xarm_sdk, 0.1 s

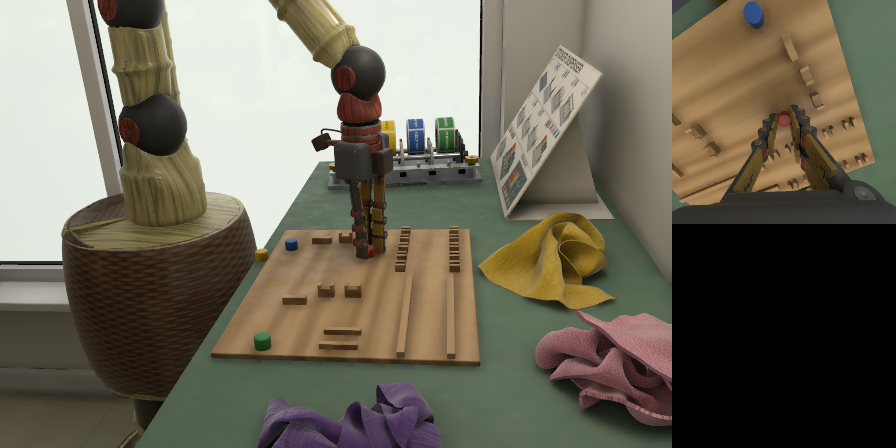R 478 -148 31, 0 0 -100, 34 94 0, 20. Camera 690 -1101 450, -25 90 -36, 97 24 -7
arm.set_servo_cartesian([478.1, -147.8, 30.8, -179.9, -0.1, 160.1])
arm.set_gripper_position(127)

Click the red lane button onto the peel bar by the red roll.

arm.set_servo_cartesian([477.8, -147.2, 32.3, -179.9, 0.0, 160.1])
arm.set_gripper_position(0)
